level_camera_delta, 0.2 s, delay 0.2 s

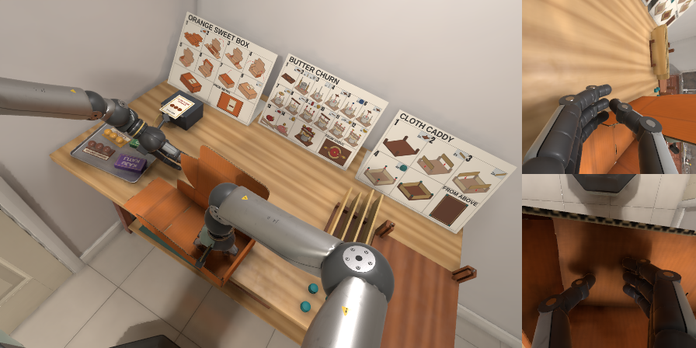R 20 806 317, 0 100 10, -92 -3 38, 39, tips 0 -29 145, 23 28 146, 0 28 146, -23 28 147. L -122 743 575, 78 61 -14, 47 -72 -51, 0, tips 0 9 145, 23 -6 147, 0 -7 147, -23 -6 147. Base. Camera 828, 15 79 59, 98 -19 0

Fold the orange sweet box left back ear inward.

R499510499500495500501t500500500i500502502m500500501r500500500 L503505499500500500500t500487494i500508497m500509497r500508497 B500500500
